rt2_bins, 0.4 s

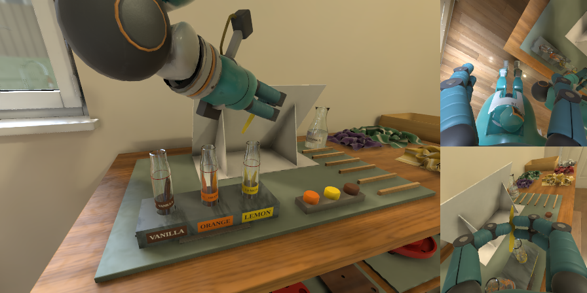R 347 -346 251, 6 -94 -33, -99 -1 -16, 1, tips 0 -12 129, 12 7 130, -12 7 130. L 439 -22 428, 1 0 -100, 0 -100 0, 126, tips 0 75 145, 12 -74 147, -12 -74 147. Base. Head -46 21. Camera 173 -67 294, 65 -67 -36, -72 -70 0

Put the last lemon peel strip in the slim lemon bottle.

0 136 114 122 108 156 138 254 128 128 128 128 128 128 128 128 128 128 128 128 128 128 128 0 128 128 128 128 128 128 128 128 128 128 128 128 128 128
